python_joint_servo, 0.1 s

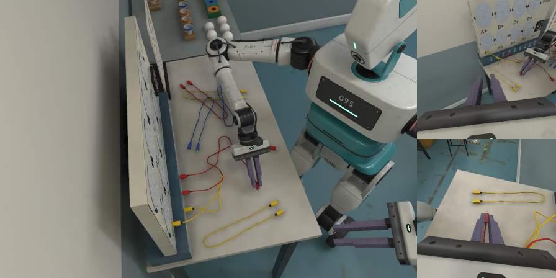R joints 80 59 -99 126 -108 45 6, 408 -95 58, 24 52 -82, 91 -42 0, 12. L joints 141 90 -126 124 -64 44 -21, 464 227 307, 56 -66 -50, -76 -64 0, 24. Torso joints 342. Base. Camera 829 247 1087, -33 -49 -81, -76 65 -8
right.servo_j([1.396, 1.025, -1.726, 2.202, -1.884, 0.778, 0.105])
right.gripper.move(0.012)
left.servo_j([2.461, 1.570, -2.207, 2.172, -1.110, 0.773, -0.360])
left.gripper.move(0.024)
torso.move(0.342)
base.move(0.000, 0.000, 0.000)

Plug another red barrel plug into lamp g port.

right.servo_j([1.429, 1.078, -1.661, 2.333, -2.030, 0.919, 0.480])
right.gripper.move(0.000)
left.servo_j([2.461, 1.569, -2.207, 2.171, -1.110, 0.773, -0.359])
